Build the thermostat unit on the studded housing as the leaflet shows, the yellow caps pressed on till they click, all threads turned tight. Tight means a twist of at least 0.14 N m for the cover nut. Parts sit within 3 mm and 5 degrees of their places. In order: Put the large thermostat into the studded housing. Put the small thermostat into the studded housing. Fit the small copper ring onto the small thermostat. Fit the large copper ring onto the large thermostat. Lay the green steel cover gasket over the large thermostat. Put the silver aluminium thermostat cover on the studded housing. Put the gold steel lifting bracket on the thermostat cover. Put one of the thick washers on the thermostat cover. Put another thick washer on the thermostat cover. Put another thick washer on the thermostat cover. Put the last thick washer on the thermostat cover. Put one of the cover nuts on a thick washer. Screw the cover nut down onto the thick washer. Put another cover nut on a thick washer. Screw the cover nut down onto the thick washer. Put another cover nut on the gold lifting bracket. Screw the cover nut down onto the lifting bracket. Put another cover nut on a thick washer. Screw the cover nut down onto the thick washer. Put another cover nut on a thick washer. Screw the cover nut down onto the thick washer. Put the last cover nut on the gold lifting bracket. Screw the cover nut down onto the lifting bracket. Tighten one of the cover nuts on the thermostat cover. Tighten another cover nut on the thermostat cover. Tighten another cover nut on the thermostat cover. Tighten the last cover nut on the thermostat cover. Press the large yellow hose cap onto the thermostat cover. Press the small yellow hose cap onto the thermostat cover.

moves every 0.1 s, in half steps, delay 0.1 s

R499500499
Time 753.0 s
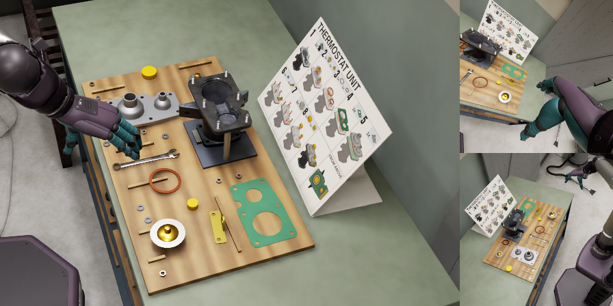C549 R453724447500600500599500514096t515488623i521606624m504606625r487607622l472604602e360651493

R499494499
R499480499e500482500
R497460500e499464501
R499444501e499448501
R499440501e499444501
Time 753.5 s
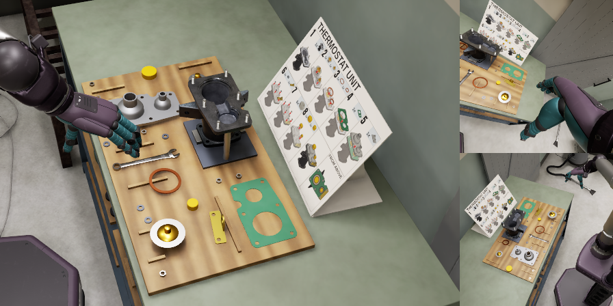C549 R453720447500600500599500514096t515488623i521606624m504606625r487607622l472604602e360646493

R500446500e500444500
R499462499e501454499
hold
hold
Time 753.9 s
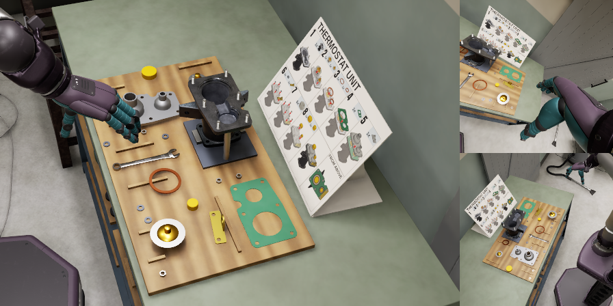C549 R453712447500600500599500514096t515488623i521606624m504606625r487607622l472604602e360638493

hold
hold
B502498503
B510490514
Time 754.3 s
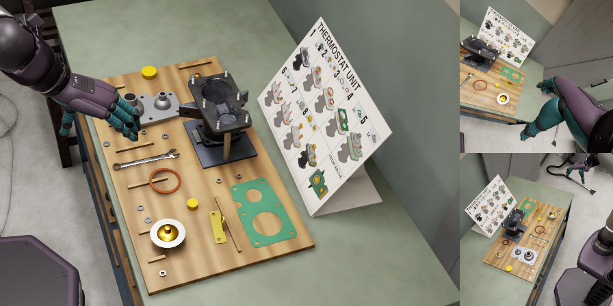C549 R453712447500600500599500514096t515488623i521606624m504606625r487607622l472604602e360638493

B523479531
B534469545
B540464552
B539464552
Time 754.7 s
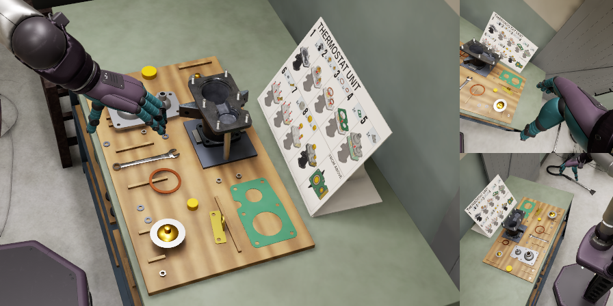C549 R472712450500600500597500525096t515488623i521606624m504606625r487607622l472604602e374638486

B534469546
B524478533
B511490516
hold
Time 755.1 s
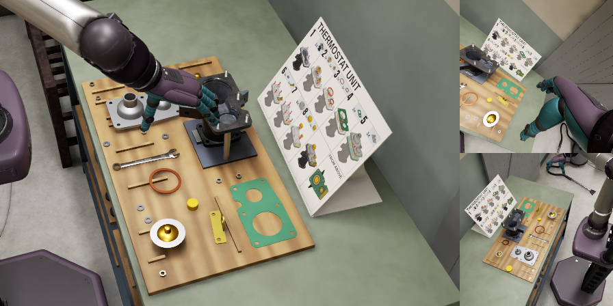C549 R488712455500600500594500534096t515488623i521606624m504606625r487607622l472604602e386638481

hold
hold
hold
hold
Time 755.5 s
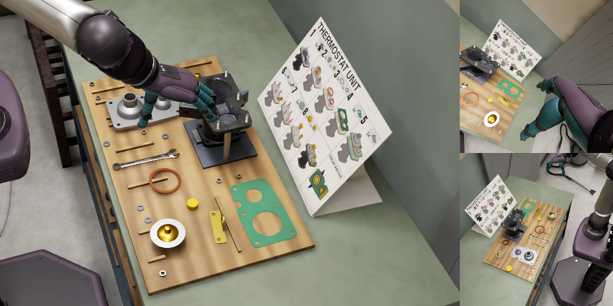C549 R486712456500600500594500534096t515488623i521606624m504606625r487607622l472604602e386638481

hold
hold
hold
Ri499500500m500495500r500499500
Ri497500500m500471496r500482501l500495503
